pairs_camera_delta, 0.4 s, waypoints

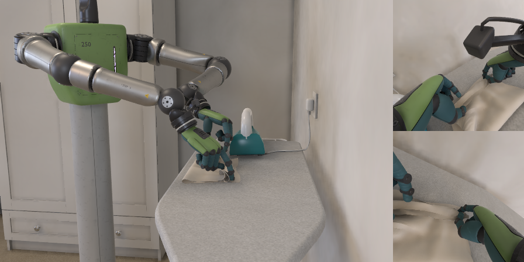R 33 119 1144, 1 96 28, 87 13 -48, 0, tips 33 78 94, 29 110 121, 6 40 64, -10 37 59, -22 38 54. L 68 51 1262, 6 97 -24, -88 17 45, 12, tips 15 -28 124, 15 -66 126, 7 -44 74, -10 -40 66, -21 -39 60. Camera 1219, -1 -98 -18

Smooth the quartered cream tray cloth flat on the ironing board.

R: position x=+9 y=+0 z=+0 thumb thumb_x=+0 thumb_y=+0 thumb_z=+0 index index_x=+0 index_y=+0 index_z=+0 middle middle_x=+0 middle_y=-1 middle_z=+1 ring ring_x=+0 ring_y=+0 ring_z=+0 little little_x=+0 little_y=+0 little_z=-1 | L: grip=-1 thumb thumb_x=+1 thumb_y=+0 thumb_z=+0 index index_x=+0 index_y=+0 index_z=+0 ring ring_x=+0 ring_y=+0 ring_z=+0 little little_x=+0 little_y=+0 little_z=+0
